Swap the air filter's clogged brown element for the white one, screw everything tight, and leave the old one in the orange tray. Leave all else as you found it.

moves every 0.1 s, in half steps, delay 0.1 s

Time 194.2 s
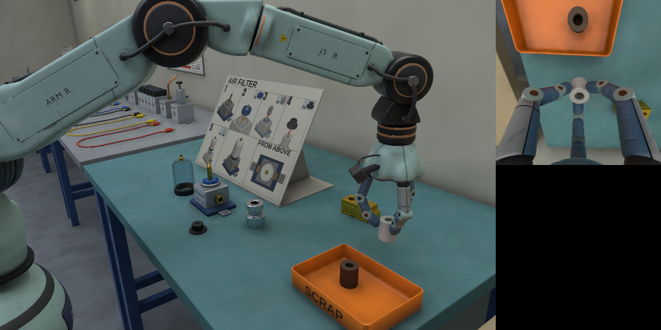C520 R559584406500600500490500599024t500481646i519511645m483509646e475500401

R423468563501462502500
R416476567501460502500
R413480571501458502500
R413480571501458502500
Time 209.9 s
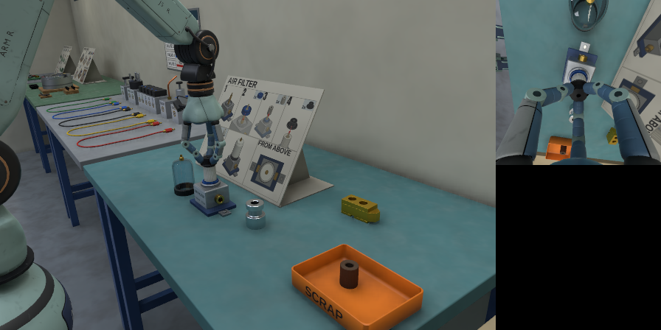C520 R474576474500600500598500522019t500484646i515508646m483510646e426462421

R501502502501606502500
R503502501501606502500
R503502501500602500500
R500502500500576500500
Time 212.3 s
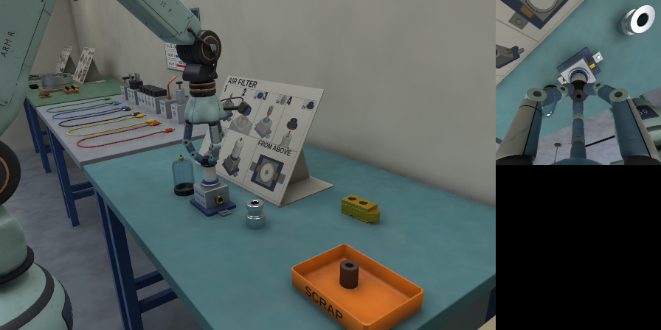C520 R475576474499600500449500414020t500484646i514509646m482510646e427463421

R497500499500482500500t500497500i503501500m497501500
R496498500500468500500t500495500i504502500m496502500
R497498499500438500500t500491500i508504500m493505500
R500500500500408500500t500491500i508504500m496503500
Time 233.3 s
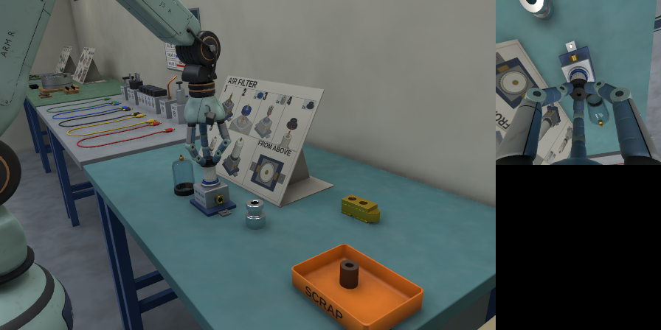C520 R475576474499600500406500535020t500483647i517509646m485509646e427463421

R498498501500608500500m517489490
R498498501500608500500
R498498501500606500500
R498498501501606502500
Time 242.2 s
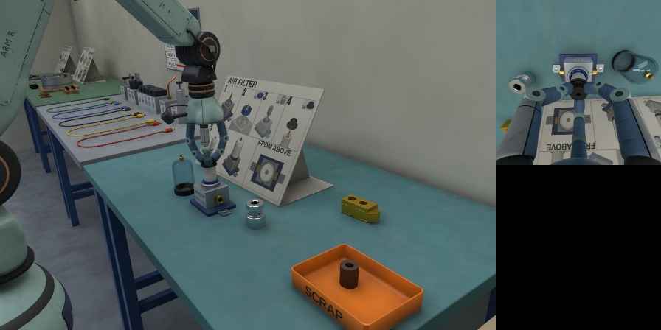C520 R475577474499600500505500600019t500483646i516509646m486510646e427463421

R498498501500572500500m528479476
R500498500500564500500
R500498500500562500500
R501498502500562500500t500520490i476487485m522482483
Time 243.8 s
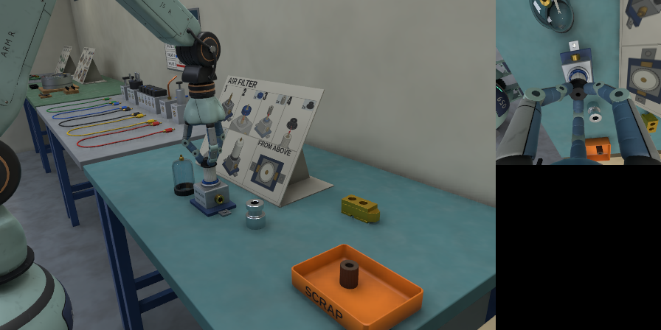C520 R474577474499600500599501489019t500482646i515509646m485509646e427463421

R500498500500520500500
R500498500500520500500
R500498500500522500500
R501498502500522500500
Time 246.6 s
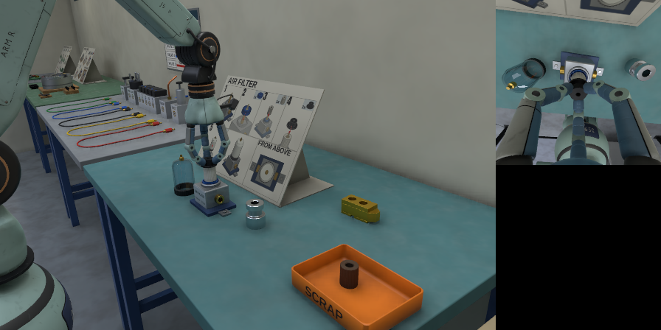C520 R474577474499600500517500401019t500482646i516508646m486509646e427463422

R503498501502522499500
R503498501502522499500i470484478m528481477
R503498501500520500500
R500500500500492500500
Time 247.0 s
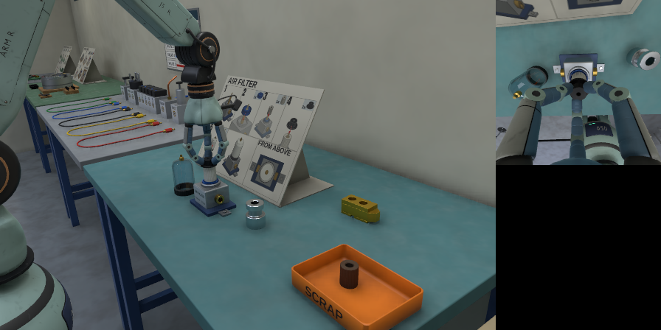C520 R474577474499600500500500400019t500482646i517507646m485506646e427463421

hold
hold
Ri471482478m530484478
hold
R500500500500506500500
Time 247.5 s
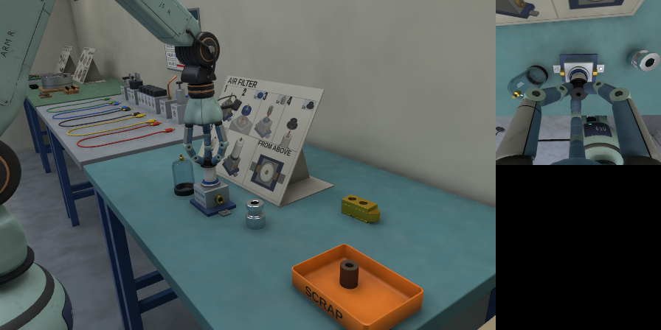C520 R474577474499600500504500400019t500483646i516508646m484504645e427463421

R500500500500518500500m530485478
R500500500500524500500
R502500499500526500500
R502500499500526500500
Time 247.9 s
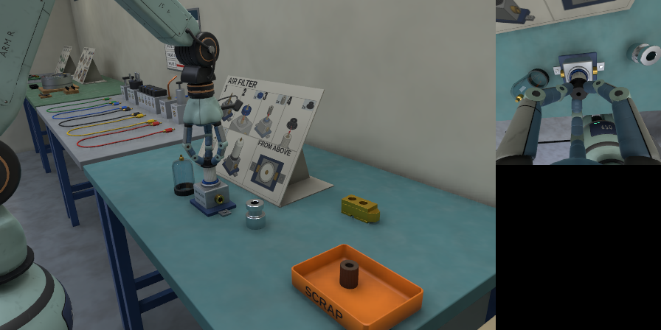C520 R474577474499600500495500400019t500483646i517507646m485506645e427463421

R502500499500526500500
R502500499500524500500i468486478m528483479
R504500499500518500500
R504500499500512500500
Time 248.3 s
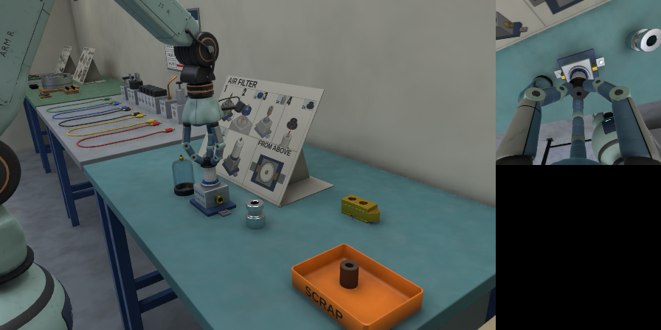C520 R474577474500600500475500403019t500483646i519505646m487507645e427463421

R504500499500510500500
R502500499500496500500i466488478m526482480
hold
hold
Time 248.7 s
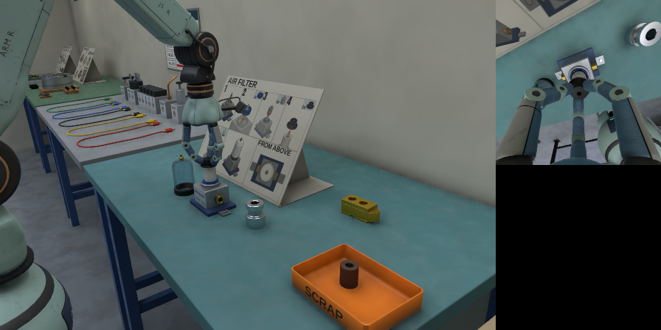C520 R474577474500600500471500404019t500483646i519506646m487508645e427463421

hold
hold
R502500499500512500500
R502500499500520500500
R501500497500524500500i466488477
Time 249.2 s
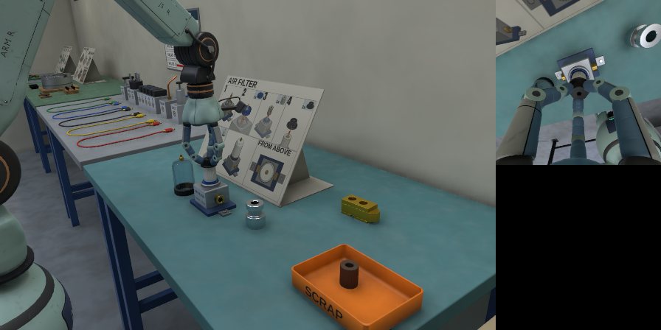C520 R474577474500600500469500405019t500483646i519506646m487507645e427463421

R501500497500524500500
R501500497500524500500
R501500497500522500500
R501500497500514500500i465489477
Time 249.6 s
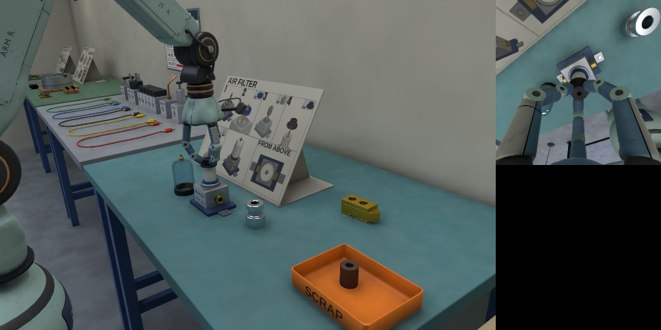C520 R474577474500600500454500411019t500483646i519506646m487508645e427463421

hold
hold
R500500500500500500500
Rt501525485i464490477
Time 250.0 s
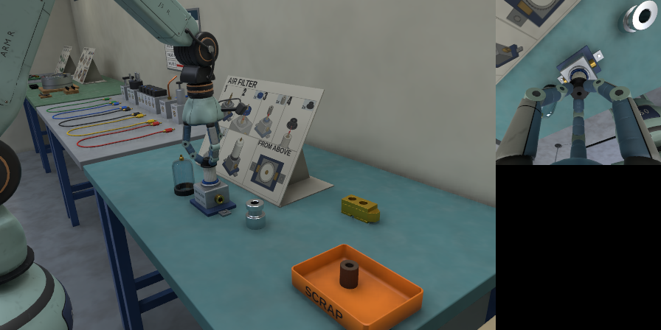C520 R474577475500600500449500414019t500483646i519506646m487508645e427463421

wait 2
Rt501521488i467491480m522484484
Rt500509496i486495494m510492495
Rt500499500i501500500m499500500
Rt500497500i502501500m498501500
Rt500496500i503503500m496502500
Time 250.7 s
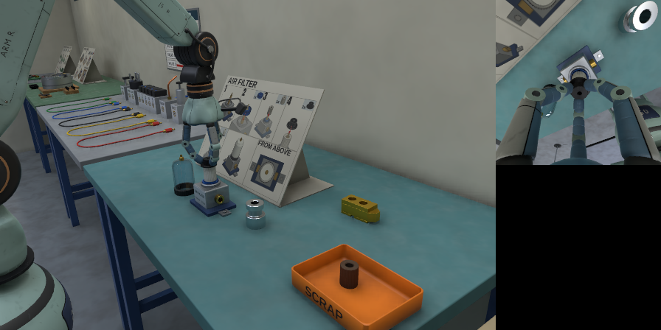C520 R474576475500600500449500414022t500482646i521507647m486509646e427463421

Rt500486500i510509500m485508500
Rt500472499i521516499m472515499
Rt500477500i517513500m478512500
Rt500487500i510508500
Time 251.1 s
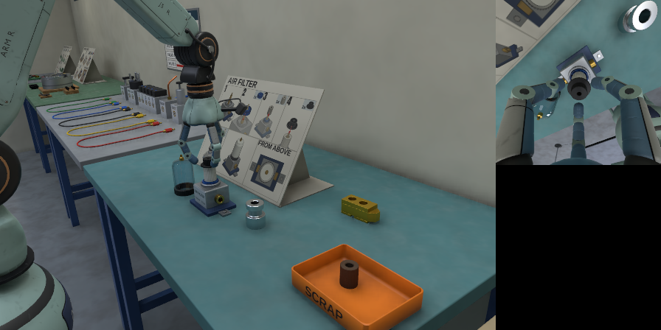C520 R474577474500600500449500414058t500462646i533517647m469518646e427463421

Rm496502500
R500498500500498500500
R499488498500478500500
R499476498500452500500
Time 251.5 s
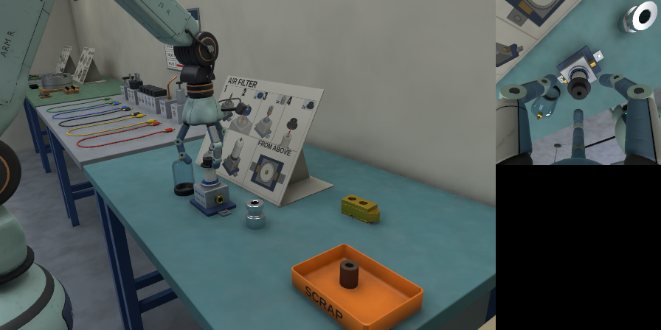C520 R474576474500600500451500413074t500455646i539522647m461523646e427463421

R499470498500424500500
R500470500500404500500
R500470500500398500500
R497472503500398500500
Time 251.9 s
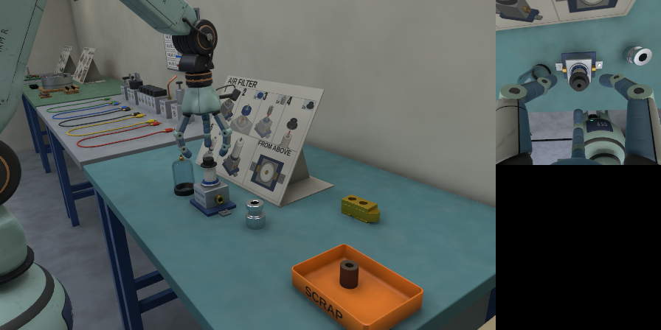C520 R474570474500600500510500401074t500455646i539522647m461522646e424461419

R493474509500396500500
R488478515500394500500
R484484519500396500500
R482490521500396500500
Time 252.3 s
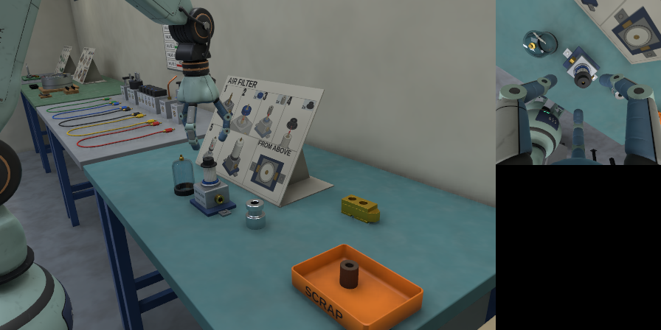C520 R472565476500600500572501431074t500455646i539522647m461522646e422460418

R480494522500396500500
R480496522500398500500
R481498524500396500500
R479500525500394500500
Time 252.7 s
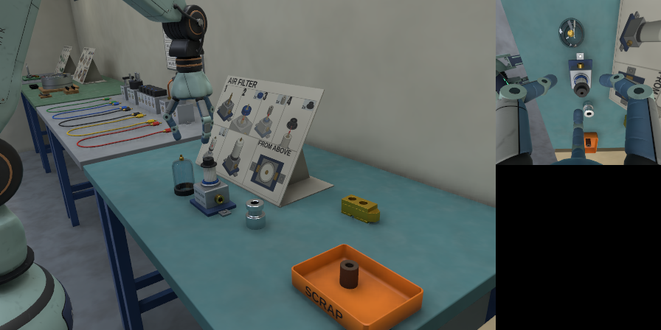C520 R467563481500600500599500513074t500455646i539522647m461522646e421460419

R480500522500398500500
R480500522500396500500
R481500524500396500500
R479500525502396499500
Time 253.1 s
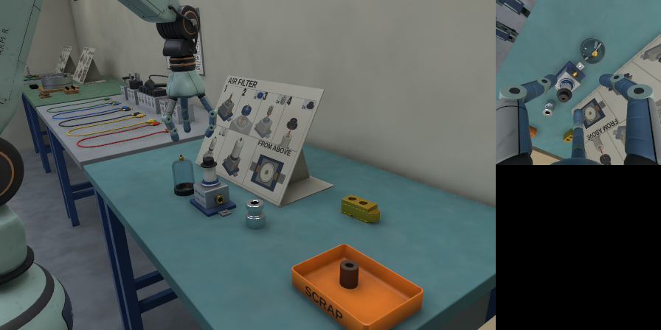C520 R463563487500600500560500580074t500455646i539522647m461522646e421460421

R480500522500396500500
R480500522500396500500
R480502522500396500500
R479504523500396500500
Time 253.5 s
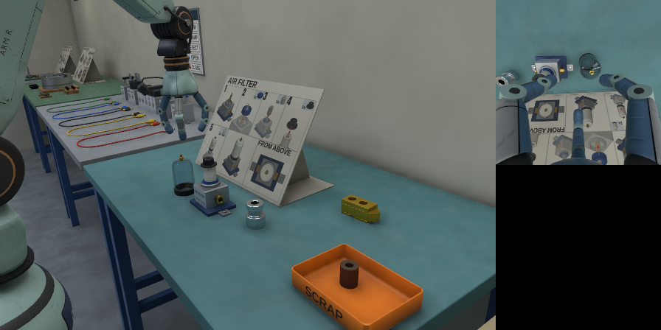C520 R459563492500600500485500599074t500455646i539522647m461522646e421461423

R480508522500396500500
R482512521500398500500
R487518516502400499500
R493524509502408499500
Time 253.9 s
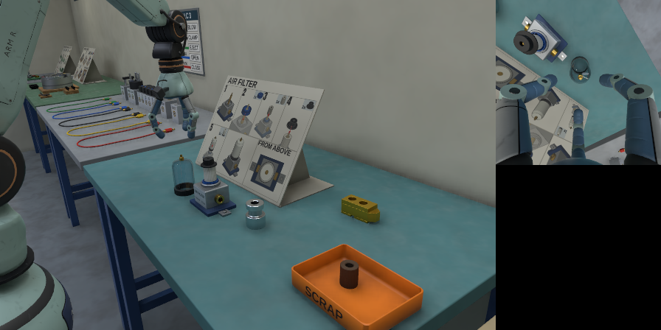C520 R454565496500600500419500559074t500455646i539522647m461522646e420462426

R498528505500442500500
R499528503500478500500
R500520500
R499508498500500500500
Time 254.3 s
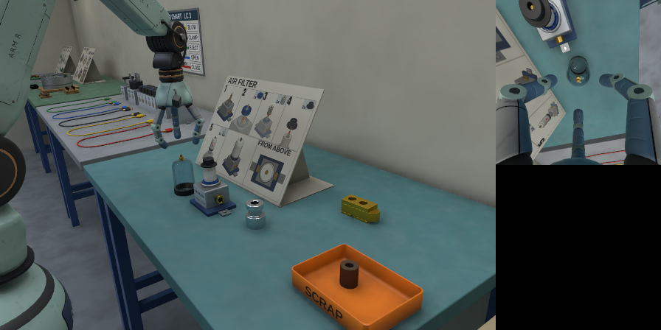C520 R454571497500600500404500527074t500455646i539522647m461522646e422464429

hold
hold
R500524500
R502550499
R503564501
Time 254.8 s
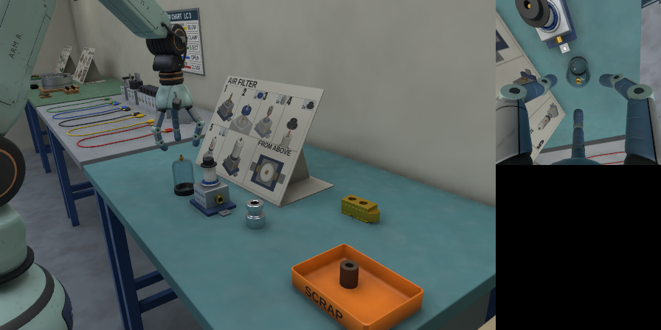C520 R454573497500600500404500527074t500455646i539522647m461522646e422465430

R503564501
R500554500
R500538500
R500520500
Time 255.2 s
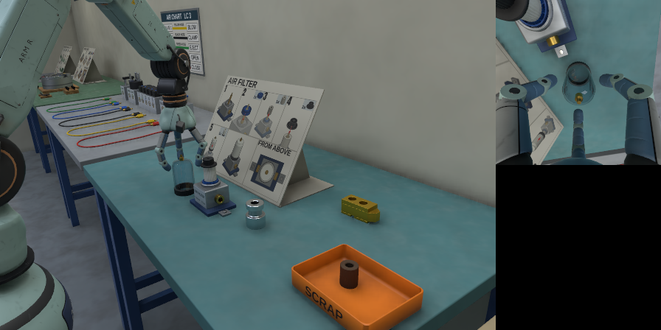C520 R454587497499600500404499527074t500455646i539522647m461522646e425469436

hold
hold
hold
Rt500505500i495498500m504498501
hold
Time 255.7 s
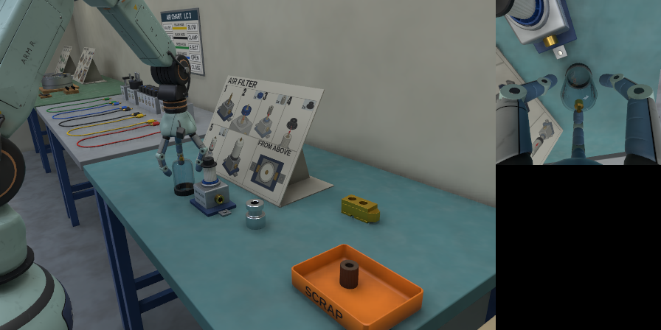C520 R454589497499600500404500527074t500455646i539522647m461522646e426470437

Rt500505500
Rt500505500i496497500m504497500
Rt500505500i496497500m505497500
Rt500505500i496497500
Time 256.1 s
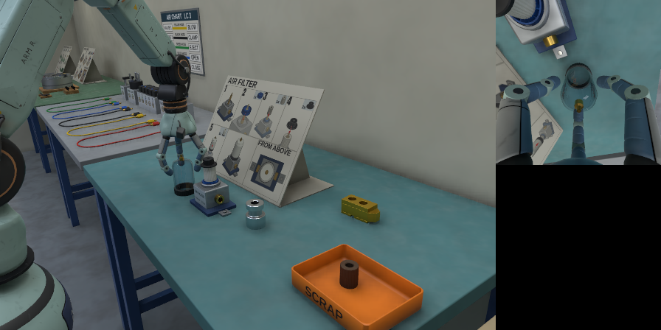C520 R454589497500600500404500527064t500461647i534520647m465520647e426470437

Rt500505500i495497500m505497500
Rt500505500i495498500m505497500
Rt500505500i499499500m505497500
Rt500501500i498499500m501499500
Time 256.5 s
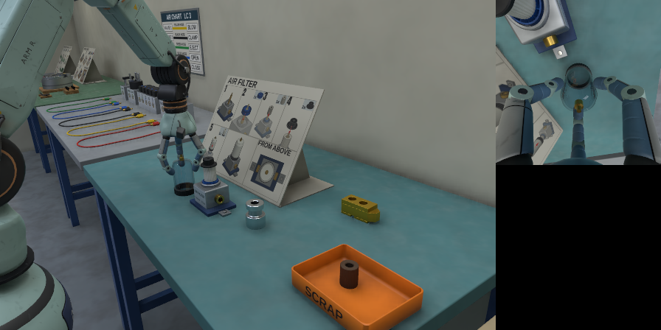C520 R454589497500600500404500527053t500466647i530517647m470517647e426470437

Rt500511497i486491495m514492495
Rt500521492i473484487m526485487
Rt500528487i465480480m534481480
hold
R500486500t500526488m532482482
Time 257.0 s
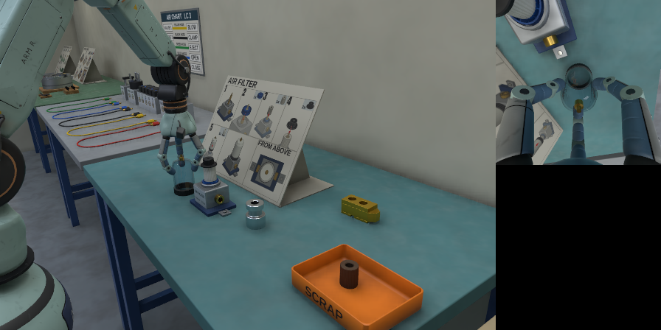C520 R454589497500600500404500527048t500468646i529517646m472516646e426470437

R500460500i467480481
R499434498500492500500t500525489
R499410498500476500500
R500400500500462500500
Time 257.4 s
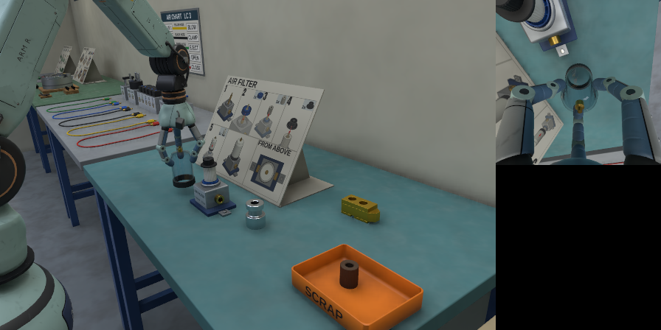C520 R454581497500600500403500524048t500469646i529517646m472516646e424467433

R500398500500458500500
R508408488500458500500
R525420469500458500500
R543446450498460501500
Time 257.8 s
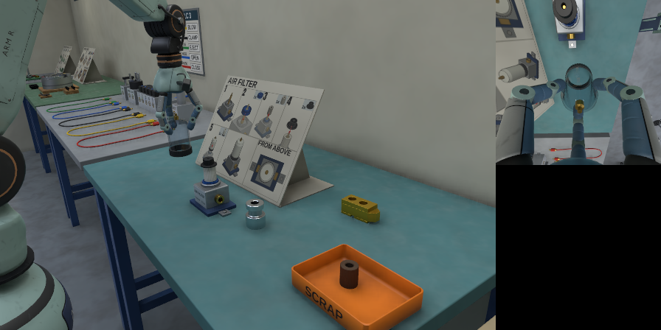C520 R455559496500600501400500494048t500469646i529517646m472516646e419461424

R559470434498458501500
R563490428500458500500
R560500431499462498500i467479481m533483482
R548518444499466498500
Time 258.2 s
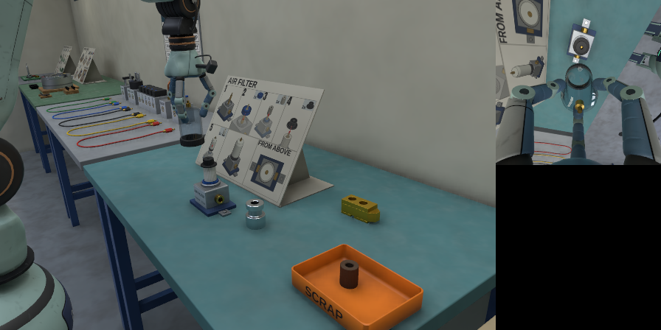C520 R466551483499600501407499463048t500469646i529517646m472516646e419458416

R531544463497470499500
R517558483497480499500
R507560495
R502550499
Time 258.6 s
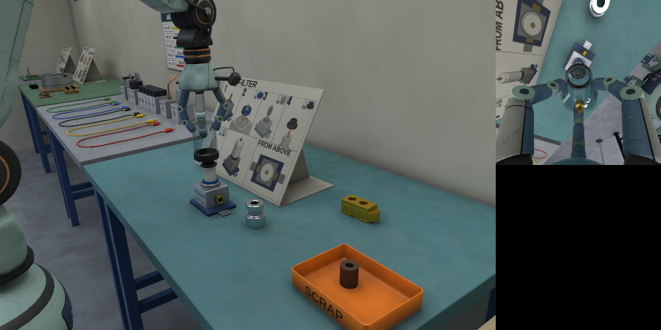C520 R474558474499600500417499445048t500469646i529517646m473516646e421459416

R499544498
R500528500
R500512500
hold
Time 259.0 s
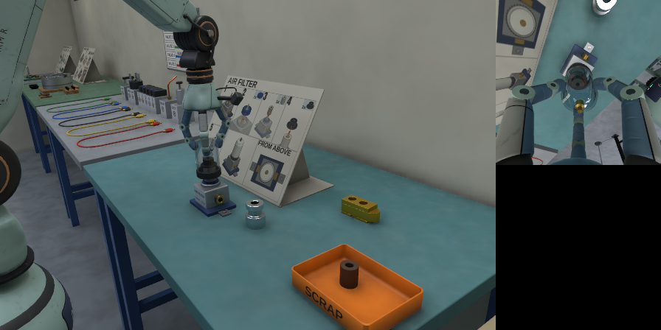C520 R474569474499600500417499444048t500469646i529517646m473516646e424461419

hold
hold
R501500502
R501500504
R501504504
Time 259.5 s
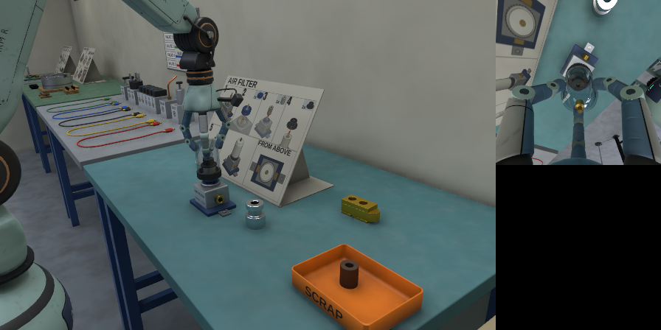C520 R474569474500600500417499444048t500469646i529517646m473516646e424461419

R500506500
R500508500
R500508500
R500508500
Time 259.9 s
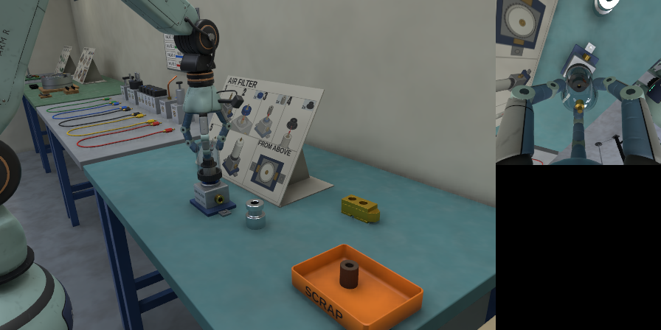C520 R474571475500600500417499444048t500469646i529517646m473516646e425461420

R500508500
R500508500
R500508500
R500508500
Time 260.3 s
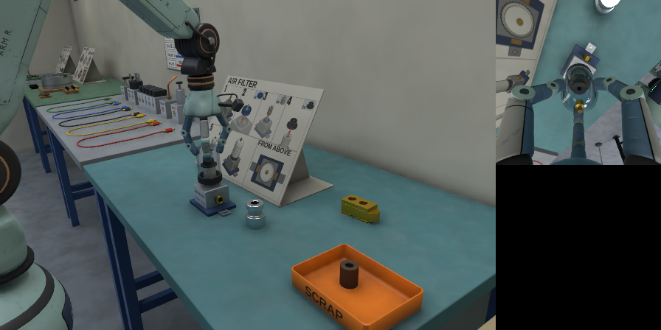C520 R474572475499600500417499444048t500469646i529517646m473516646e426462420

R500508500
R498508501
R500500500
hold
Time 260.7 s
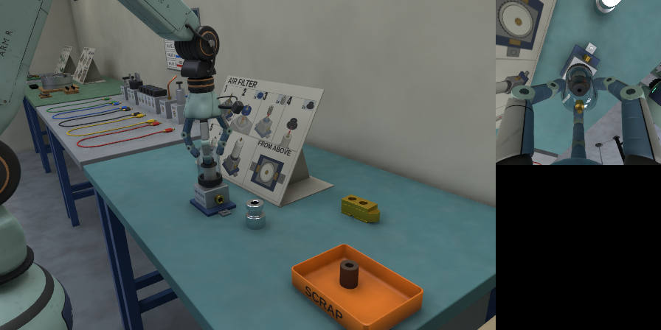C520 R474574475500600500417500444048t500469646i529517646m473516646e426462421

hold
hold
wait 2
R500500500502514499500
R500502500502534499500
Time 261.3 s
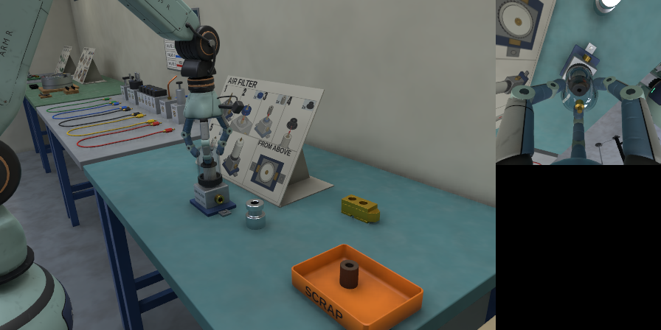C520 R474574475500600500416499445048t500469646i529517646m473516646e426462421

R500502500501566502500
R500502500501592502500
R502502499500602500500i466481481m532483483
R502502499500606500500
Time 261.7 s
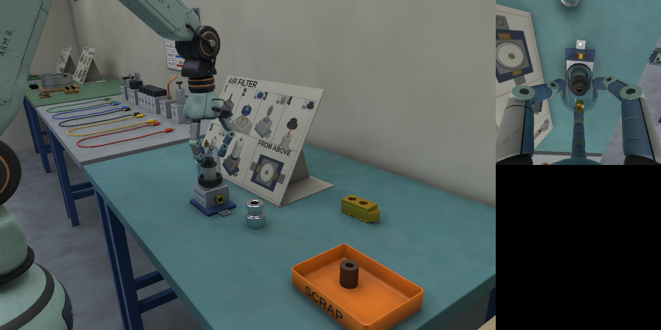C520 R475574475499600500400499497048t500469646i529516646m473516646e426462421

R500502500500608500500
R499502498500608500500
R499502498501606502500
R499502498501606502500
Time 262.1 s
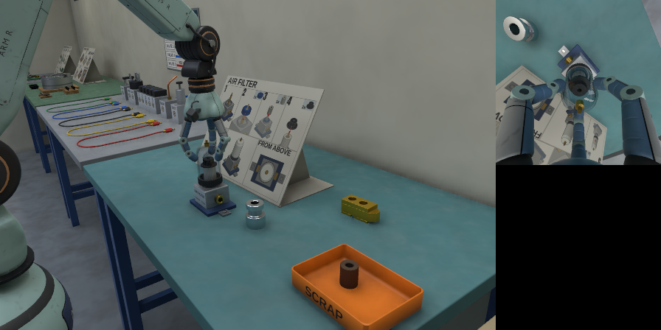C520 R475574474500600500430500571048t500469646i529516646m473516646e426462421

R499502498500606500500
R499502498500606500500
R499502498500606500500
R499502498500606500500
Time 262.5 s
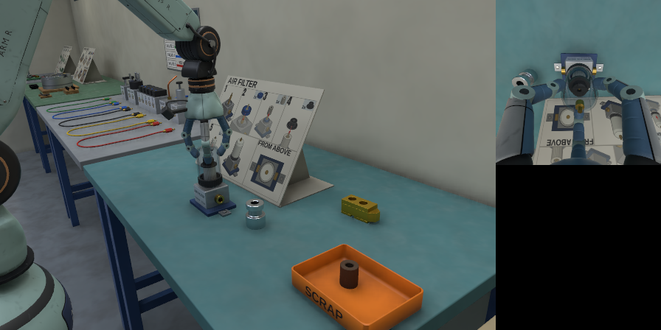C520 R475574474499600500503500600048t500469646i529517646m473517646e426462420

R498502501500606500500
R498502501500606500500
R498502501500606500500
R498502501500606500500
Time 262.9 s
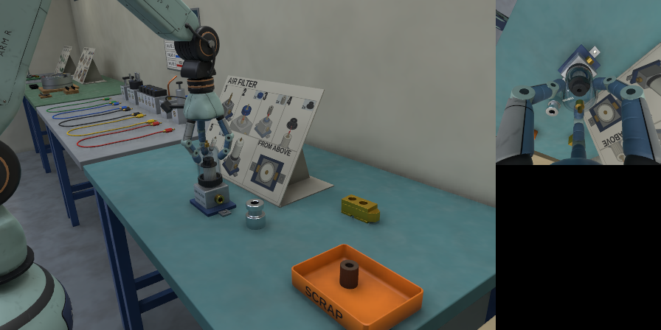C520 R474574474500600500574500567048t500469646i529517646m473517646e426462420

R498502501500608500500
R498502501501606502500
R498502501501606502500t501525489i465482481m531482483
R498502501500606500500
